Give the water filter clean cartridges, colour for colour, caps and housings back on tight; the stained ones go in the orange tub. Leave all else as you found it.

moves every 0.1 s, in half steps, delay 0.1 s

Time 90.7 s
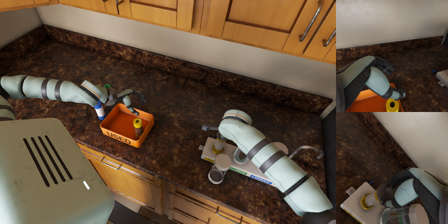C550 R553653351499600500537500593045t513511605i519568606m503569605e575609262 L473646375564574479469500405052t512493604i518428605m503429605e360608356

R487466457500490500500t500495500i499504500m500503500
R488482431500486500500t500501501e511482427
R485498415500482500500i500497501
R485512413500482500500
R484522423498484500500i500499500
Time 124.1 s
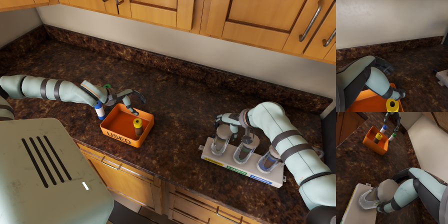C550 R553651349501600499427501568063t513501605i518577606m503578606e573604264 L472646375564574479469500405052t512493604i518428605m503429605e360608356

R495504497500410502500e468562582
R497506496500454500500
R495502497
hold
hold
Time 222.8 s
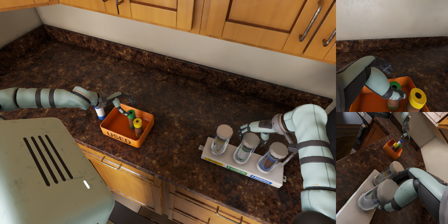C550 R575650340500600499416500555053t512506605i517571605m503571605e575619263 L459659384569570481474499404056t512496604i517427605m503426605e349618350

R496502499500608498500t503526496i500484498
R496502499500610498500t503527495i499482497m500490498
R496502501500612500500t504524496i499483498
R494502501502612500500t504522497i499484499m501491499
R494502499500610498500t503519498i499486499m501492499
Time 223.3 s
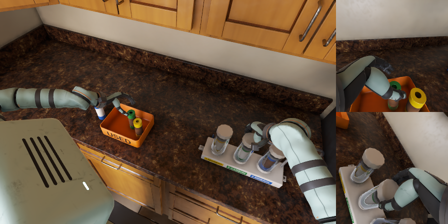C550 R575650340500600499503501600050t512508605i518571605m503571605e578612246 L459659384569570481474499404056t512496604i517427605m503426605e349618350

R496502499500610500500t503516498i500488499m501494499
R496502501500612500500t502513499i500490499m500494499
R496502501500612498500t502512499i500491499
R496502501498612498500t502513499i499490499
R496502499498612498500t502515499i499489500e464458582
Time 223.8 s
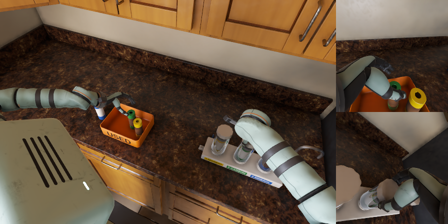C550 R575651341499600501588501547051t513507605i518571605m503571605e576605256 L459659384568570481474499403056t512496604i517427605m503426605e349618350

R496502499497612496500t502516499
R496502499497608496500
R494504499496592499500t501518498i499487499m500494500e434442573
R494504499496576501500t501521497i499485498m501493499e415420566
R496500499500570498500t501521497i499484498m501492499e407434567
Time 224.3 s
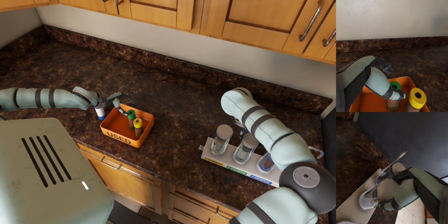C550 R575651341499600499586500450051t514508605i518572605m503571605e556586282 L459659384568570481474499403056t512496604i517427605m503426605e349618350

R498498498502548498500e434466546
R498498500502520498500t500519498i500486499
Rt500518498i500487499m500493499
Rt501517498
Rt501515498i499489499m500494499
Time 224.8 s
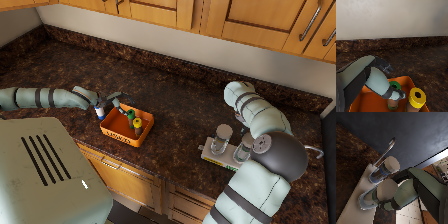C550 R575651341500600500573500432051t513507605i518571605m503571605e546580288 L459659384568570481474499404056t512496604i517427605m503426605e349618350

R496498499498496500500t501507500i500495500m500498500
R496498499498490500500t500501500i500501500m500501500
R496498499500474500500t500499500
R496498499500456500500t499499500i500502500m500502500
R498500498500432500500t500498500i500502500m500502500
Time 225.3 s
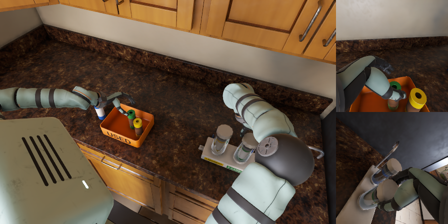C550 R575651341500600500582500443054t514506605i518573605m503572605e548579286 L459659384569570481474499404056t512496604i517427605m503426605e349618350

R496500499500406500500t499496500i500504500m500504500
R496500499500394500500t499496500m500504500
R496502499500390502500
R496502499502390502500t500499500
R494500499502392502500
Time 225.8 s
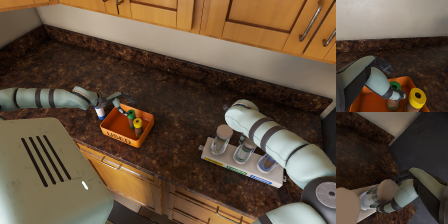C550 R575651341500600499595500532063t513501605i518577605m503576605e562581267 L459658384569570481474499404056t512496604i517427605m503426605e349618350

R493500497500392500500
R495502497500390500500
R497502496500392502500
R498500498501394504500
R498500498503394504500
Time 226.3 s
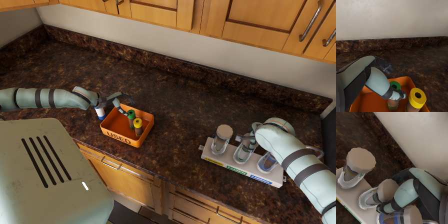C550 R574651340501600498522501598063t513501605i518577605m503577605e573592247 L459658384569570481474499404056t512496604i517427605m503426605e349618350

R498502498502392502500
R496502499500392502500
R494500501501392504500
R494500501501392504500e496570583 Le518508513
R494500499500396502500e487584601
